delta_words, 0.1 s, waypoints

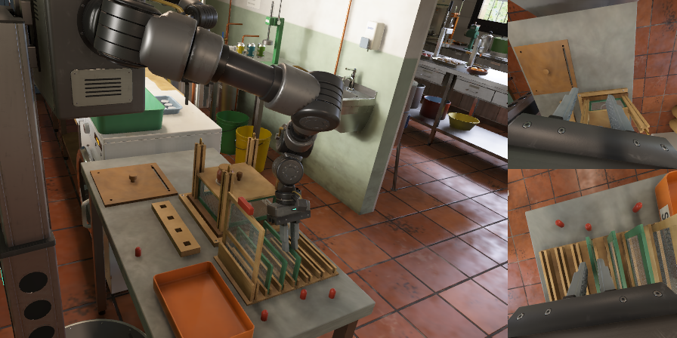R 180 660 886, 17 94 -29, -87 0 -50, 19. L -151 456 1395, 0 100 0, 99 0 17, 52. Base. Camera 762, 6 45 89, 99 -12 0

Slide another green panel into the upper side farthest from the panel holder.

R left 1 down 1 tipaway 0 close 17 L right 0 B500500500
